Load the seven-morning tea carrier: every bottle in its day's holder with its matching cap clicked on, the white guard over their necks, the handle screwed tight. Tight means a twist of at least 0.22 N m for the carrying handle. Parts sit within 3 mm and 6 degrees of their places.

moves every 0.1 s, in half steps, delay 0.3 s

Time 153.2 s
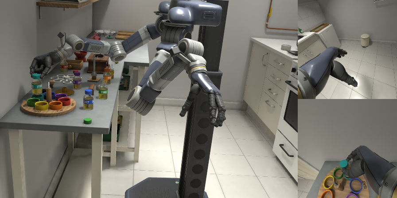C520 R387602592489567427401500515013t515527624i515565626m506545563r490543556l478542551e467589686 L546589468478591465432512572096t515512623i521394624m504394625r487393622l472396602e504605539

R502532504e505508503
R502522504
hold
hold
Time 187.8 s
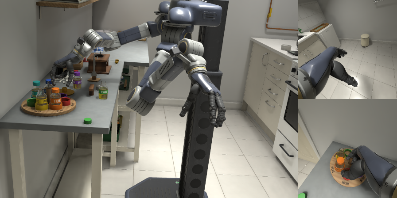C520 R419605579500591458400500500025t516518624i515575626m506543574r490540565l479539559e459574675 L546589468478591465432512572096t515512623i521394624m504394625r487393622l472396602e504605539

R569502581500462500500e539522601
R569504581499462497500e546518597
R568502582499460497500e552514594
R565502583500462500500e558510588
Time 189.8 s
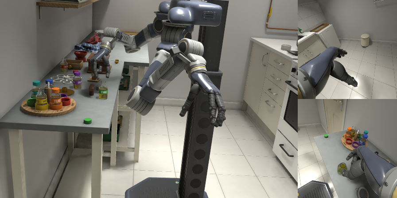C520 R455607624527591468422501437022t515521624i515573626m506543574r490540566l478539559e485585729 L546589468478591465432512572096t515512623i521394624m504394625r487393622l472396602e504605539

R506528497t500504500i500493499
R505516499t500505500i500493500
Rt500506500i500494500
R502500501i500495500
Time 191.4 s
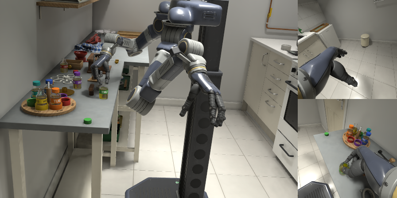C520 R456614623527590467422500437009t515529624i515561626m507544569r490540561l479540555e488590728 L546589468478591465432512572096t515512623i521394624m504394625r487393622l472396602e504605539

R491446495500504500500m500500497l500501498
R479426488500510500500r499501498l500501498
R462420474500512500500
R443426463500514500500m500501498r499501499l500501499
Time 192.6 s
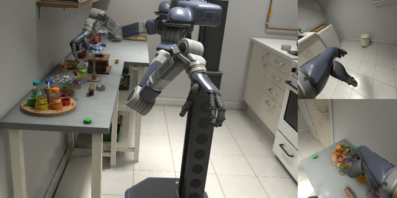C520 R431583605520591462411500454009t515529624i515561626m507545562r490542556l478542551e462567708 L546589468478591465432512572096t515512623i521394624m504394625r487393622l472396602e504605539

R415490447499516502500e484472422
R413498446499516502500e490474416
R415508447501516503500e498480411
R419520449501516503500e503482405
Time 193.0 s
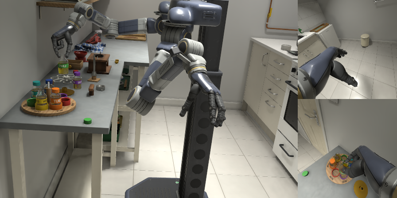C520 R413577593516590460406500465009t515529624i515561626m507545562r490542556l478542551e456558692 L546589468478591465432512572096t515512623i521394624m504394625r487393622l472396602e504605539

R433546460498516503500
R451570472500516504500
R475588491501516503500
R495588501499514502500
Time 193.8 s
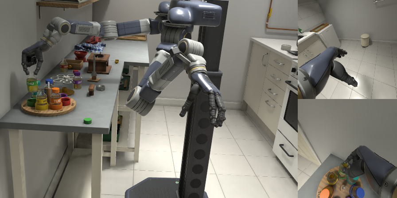C520 R387596575506590457401500486009t515529624i515561626m507545562r490542556l478542551e457560665 L546589468478591465432512572096t515512623i521394624m504394625r487393622l472396602e504605539

hold
hold
hold
hold
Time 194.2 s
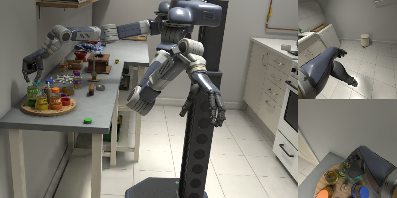C520 R387602576505590457401500488009t515529624i515561626m507545562r490542556l478542551e458563665 L546589468478591465432512572096t515512623i521394624m504394625r487393622l472396602e504605539

hold
R502496504
hold
hold
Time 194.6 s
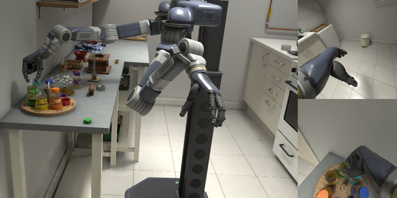C520 R387602576505590457401500488009t515529624i515561626m507545562r490542556l478542551e458563665 L546589468478591465432512572096t515512623i521394624m504394625r487393622l472396602e504605539

hold
R505512503
R505526503e501506498
R505532503
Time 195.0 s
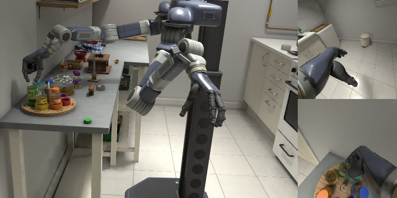C520 R387602576505590457401500488009t515529624i515561626m507545562r490542556l478542551e458563665 L546589468478591465432512572096t515512623i521394624m504394625r487393622l472396602e504605539

R502530504
R502518504
R503502502
hold
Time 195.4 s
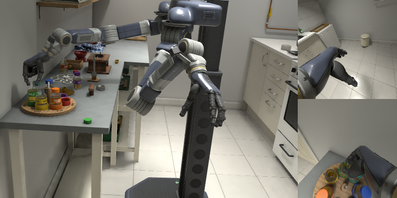C520 R387607576505590457401500488009t515529624i515561626m507545562r490542556l478542551e458564665 L546589468478591465432512572096t515512623i521394624m504394625r487393622l472396602e504605539

hold
R503500502t502514496i502486495r500501500
R503502502t501505499i501495499
Rt500499500i500501500r500499500
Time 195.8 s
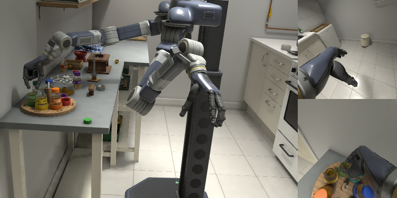C520 R387609576505590457401500488009t515529624i515561626m507545562r490542556l478542551e458565665 L546589468478591465432512572096t515512623i521394624m504394625r487393622l472396602e504605539

Rt500498500i500502500r500499500
Rt500497500i500503500
Rt500496500i499504500
Rt500493500i499508500m500499505r500500503l501498502
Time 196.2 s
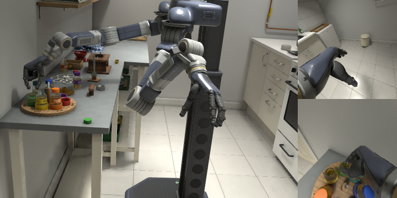C520 R387610576505590457401500488011t515528624i515562626m507545562r490542556l478542551e458566665 L546589468478591465432512572096t515512623i521394624m504394625r487393622l472396602e504605539

Rt501497500i500507499m500499504r500499503l501497503
Rm500499508r500499507l501498506
Rt500501500i500501500m499500506l500499503
R501486505m499500506l500500502
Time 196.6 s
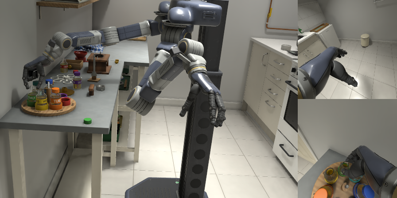C520 R387610576505590457401500488017t514523624i515567626m507545563r490541557l478541551e458566665 L546589468478591465432512572096t515512623i521394624m504394625r487393622l472396602e504605539

R501472510m500500504r500500502l500500502
R501452531497502501500m500500502r500500502
R502440554496506500500t500498500i500501500m500500502r500500502
R502452582494508499500r500500502l501500502e491496580
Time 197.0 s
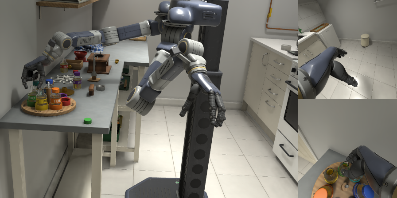C520 R387609576505590457401500488020t515522624i515572626m506543571r490540563l478539556e458565666 L546589468478591465432512572096t515512623i521394624m504394625r487393622l472396602e504605539

R502478602494508499500e501510599
R502498614494508499500e509522602
R502506614492508498500e520528599
R503506612491508500500e526530591
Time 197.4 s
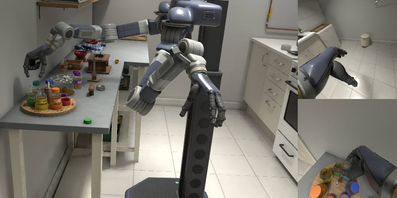C520 R387598587503589455400499492022t515521624i515573626m506543574r490540565l479539558e456564678 L546589468478591465432512572096t515512623i521394624m504394625r487393622l472396602e504605539

R503506612493508501500e534530586
R502508614494508499500e538528579
R502508614492508498500e543526575
R503506612491508500500e547524571
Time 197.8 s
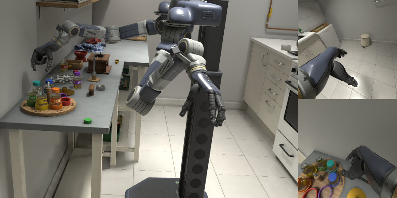C520 R386598611500586449400499499023t515520624i515573626m506543574r490540566l479539559e460569700 L546589468478591465432512572096t515512623i521394624m504394625r487393622l472396602e504605539

R501506611493508501500
R501506611493508501500
R503506612493508501500e550520549
R503508612493508501500e550516545
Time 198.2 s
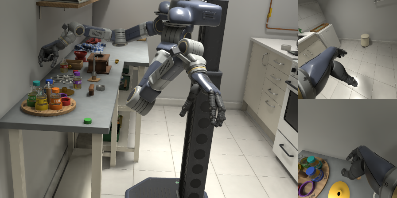C520 R386600636496583445400499506023t515520624i515573626m506543574r490540566l479539559e470575718 L546589468478591465432512572096t515512623i521394624m504394625r487393622l472396602e504605539

R501508611493508501500e548516537
R501508611493508501500e545516530
R503506612493508501500e542514526
R503508612493510501500e538512522
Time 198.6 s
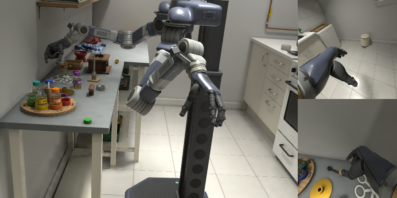C520 R386602660492580440401499512023t515520624i515573626m506543574r490540566l479539559e481580729 L546589468478591465432512572096t515512623i521394624m504394625r487393622l472396602e504605539

R501506611493510501500e534510517
R501506611493508501500e527508513
R501506611494508503500e521504512
R501506611494508503500
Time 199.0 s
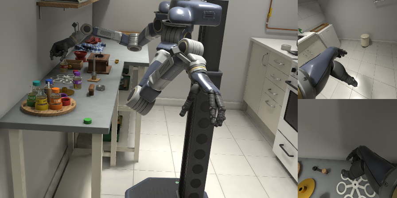C520 R385603685488576437402500519023t515520624i515573626m506543574r490540566l479539559e491584735 L546589468478591465432512572096t515512623i521394624m504394625r487393622l472396602e504605539

R504508610493508501500
R504508606493508501500
R501506599495508501500
R500508573496506502500e495486504
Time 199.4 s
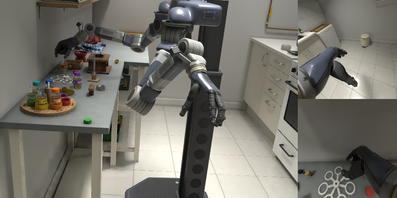C520 R385605709482573434403499525023t515520624i515573626m506543574r490540566l479539559e496585738 L546589469478591464432512572096t515512623i521394624m504394625r487393622l472396602e504605539

R501510542499504502500
R503506520
R501502505
hold
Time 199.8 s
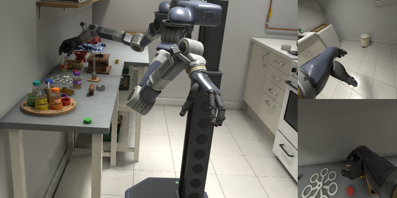C520 R385607730478569431405500530023t515520624i515573626m506543574r490540566l479539559e496583739 L546589469478591464432512572096t515512623i521394624m504394625r487393622l472396602e504605539

hold
R503498499
hold
R502504497
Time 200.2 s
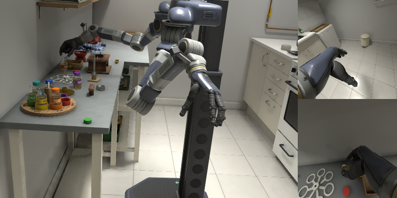C520 R384608733478569431405500531023t515520624i515573626m506543574r490540566l479539559e495583739 L546589469478591464432512572096t515512623i521394624m504394625r487393622l472396602e504605539

R500516491
R500526488498500499500t500505500i500493499
R498528487
R497524489t500505500i500494500
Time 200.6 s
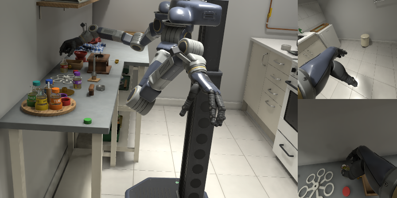C520 R384608732478569432405500531023t515520624i515573626m506543574r490540566l479539559e496583739 L546589469478591464432512572096t515512623i521394624m504394625r487393622l472396602e504605539

R499512493t500504500i500496500
Rt500504500i500496500
Rt500504500i500494500
Rt500504500
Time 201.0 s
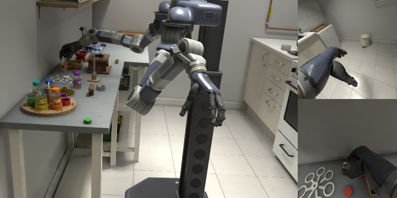C520 R384614730478569431405500531015t515525624i515567625m506543574r490540566l479539559e495586737 L546589469478591464432512572096t515512623i521394624m504394625r487393622l472396602e504605539

Rt500501500i500499500
Rt501506499i501494498m500500499r500500499
Rt501512496i502488495m500500497r500500497l500500498
Rt502517495i503483494
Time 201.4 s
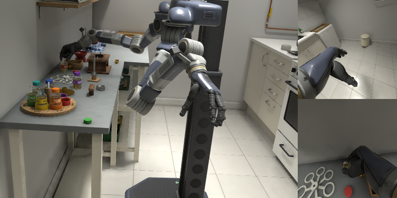C520 R384615730478569431405500531010t515528625i515564626m506543574r490540566l479539559e495586737 L546589469478591464432512572096t515512623i521394624m504394625r487393622l472396602e504605539

Rm500500497r500500497l501500497
Rt501517495m500500497r500500497l501501497
Rm500500497
Rm500500497r500500497l500500498
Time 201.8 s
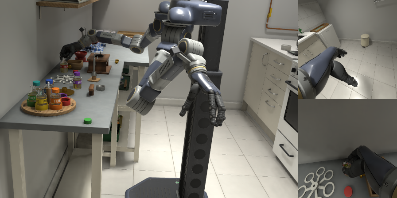C520 R384615730478569431405500531009t515529624i515562625m506543572r490540564l479539558e495586737 L546589469478591464432512572096t515512623i521394624m504394625r487393622l472396602e504605539

Rt502517495m500500497r500500497l500500498
hold
R503498499m500500497r500501497l500501498
R502498497
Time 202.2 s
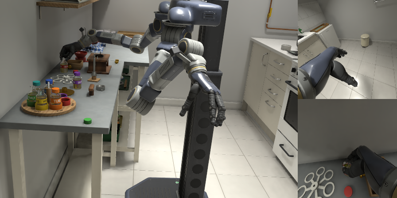C520 R384615730478569431405500531008t515529624i516562625m506544569r490540561l479540555e495586737 L546589469478591464432512572096t515512623i521394624m504394625r487393622l472396602e504605539

Rm500500497l500501498
hold
Rm500501498r500501499l500501499
hold
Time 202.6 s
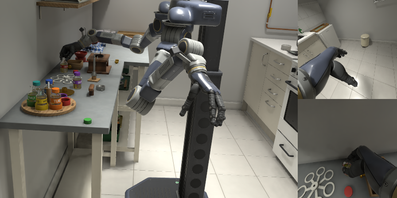C520 R384615729478569431405500531008t515530624i516562625m506544565r490541558l479540553e495586737 L546589469478591464432512572096t515512623i521394624m504394625r487393622l472396602e504605539

R503486499
R504472498r499501499
R508462474
R516458444
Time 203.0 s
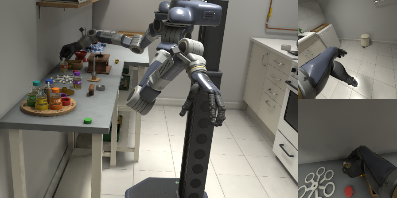C520 R384615729478569431405500531009t515530624i516562625m506544563r490542557l478541551e495586737 L546589469478591464432512572096t515512623i521394624m504394625r487393622l472396602e504605539

R521466418e528512507
R526480402e528516504
R526490397e522518498
R524490397e513518494
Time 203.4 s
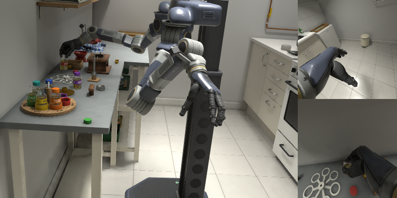C520 R385608723478569431405500531009t515530624i516562625m506545563r490542556l478542551e498586738 L546589469478591464432512572096t515512623i521394624m504394625r487393622l472396602e504605539

R525490395e508516491
R527490396e501514489
R527492396e494512487
R526492397e487514483
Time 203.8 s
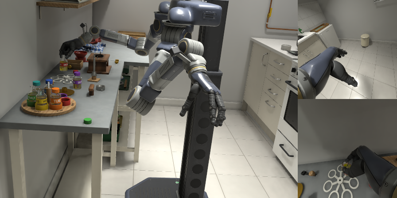C520 R390605701478569431405500531009t515530624i516562625m506545563r490542556l478542551e503590738 L546589469478591464432512572096t515512623i521394624m504394625r487393622l472396602e504605539

R526492397e481514477
R526490397e475514474
R526492397e469514469
R526492397t503517495r500501500e465512464
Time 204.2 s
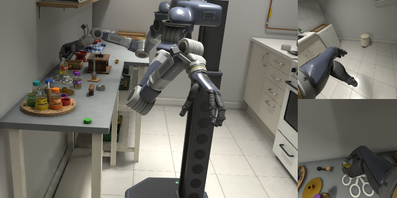C520 R396603678478569431405500531009t515530624i516562625m506545563r490542556l478542551e502593735 L546589469478591464432512572096t515512623i521394624m504394625r487393622l472396602e504605539

R527492396e461510459
R526490397e458508457
R526490397e453504453
R526492397e452502447
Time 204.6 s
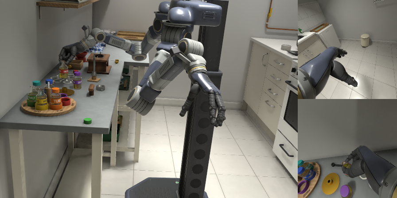C520 R402602655478569431405500531009t515530624i516562625m506545563r490542556l478542551e496596728 L546589468478591464432512572096t515512623i521394624m504394625r487393622l472396602e504605539

R526492397e452498443
R525490399500502500500e451494437
R525490399e451490433
R528492398e453488429
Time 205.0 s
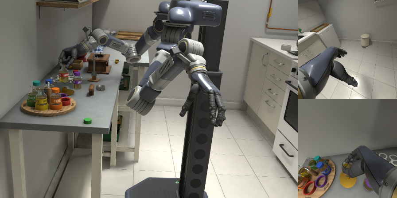C520 R407600632478569431405500531009t515530624i516562625m506545563r490543556l478542551e486598718 L546589468478591464432512572096t515512623i521394624m504394625r487393622l472396602e504605539

R525492399e456484427
R525492399e461482423
R525498404e468484422
R524506413e479486428
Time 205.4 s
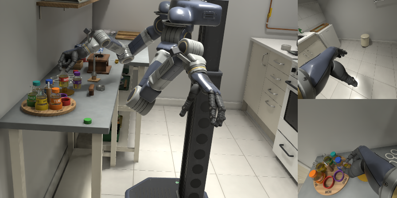C520 R413599609477569431405501532009t515530624i516562625m506545563r490543556l478542551e476596703 L546589468478591465432512572096t515512623i521394624m504394625r487393622l472396602e504605539

R518514441e493496452
R509522475e502504480
R504518498
R502506504
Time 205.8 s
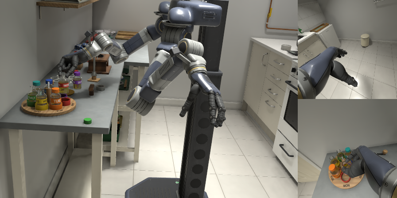C520 R418599588477569432405501532009t515530624i516562625m506545563r490543556l478542551e469592686 L546589468479591465432512572096t515512623i521394624m504394625r487393622l472396602e504605539

hold
hold
R503510502
R502526504
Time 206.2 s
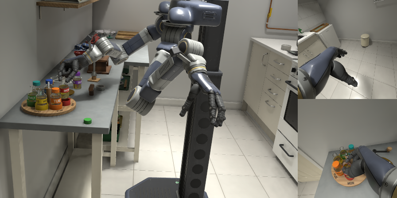C520 R419602584477569431405501532009t516530624i516562625m506545563r490543556l478542551e469593684 L546589468478591465432512572096t515512623i521394624m504394625r487393622l472396602e504605539

R502532504
R502530504
R501518503
hold
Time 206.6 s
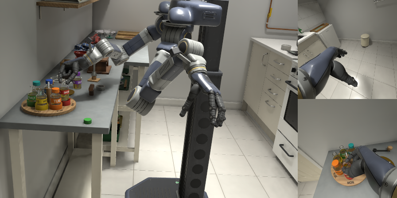C520 R419605584477569431405500532009t516530624i516562625m506545563r490543556l478542551e470594684 L546589468478591465432512572096t515512623i521394624m504394625r487393622l472396602e504605539

hold
hold
hold
hold
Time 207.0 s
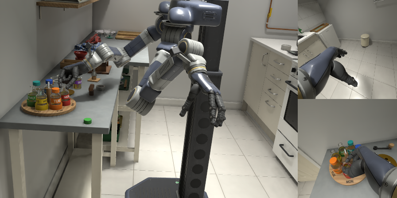C520 R419610584477569431405501532009t516530624i516562625m506545563r490543556l478542551e472597685 L546589468478591465432512572096t515512623i521394624m504394625r487393622l472396602e504605539

R502498504
hold
hold
hold
